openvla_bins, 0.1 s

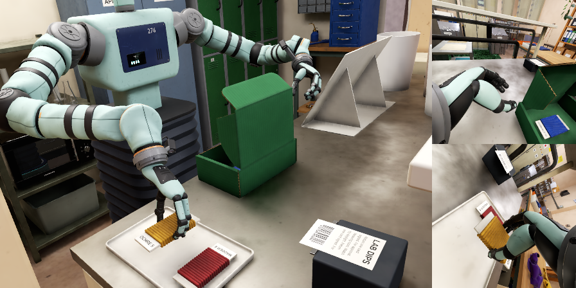R -86 152 634, -8 97 24, 68 23 -69, 51, tips 13 7 105, 18 71 106, 3 71 105. L 247 -147 980, -48 84 -26, -74 -22 64, 30, tips 13 -18 105, 18 -61 105, 4 -60 105. Base. Camera 456, -9 -91 -39

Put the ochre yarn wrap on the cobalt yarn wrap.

128 128 128 128 128 128 116 128 128 128 128 128 128 128 128 128 128 128 128 128 128 128 97 128 128 128 128 128 128 128 128 128 128 128 128
